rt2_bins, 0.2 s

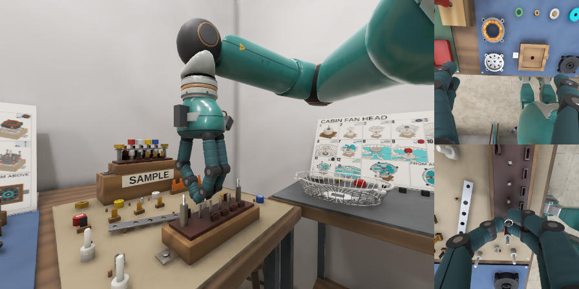R 366 -237 76, 0 0 -100, -100 -9 0, 2, tips 0 -11 145, 12 8 147, -12 8 147. L 423 285 272, 0 0 -100, 0 -100 0, 126, tips 0 75 145, 12 -74 147, -12 -74 147. Base. Head -46 1. Camera 159 -65 158, 70 -72 -2, -72 -70 0

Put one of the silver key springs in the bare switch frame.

0 128 128 125 128 128 128 255 128 128 128 128 128 128 128 128 128 128 128 128 128 128 128 0 128 128 128 128 128 128 128 128 128 128 128 128 128 128
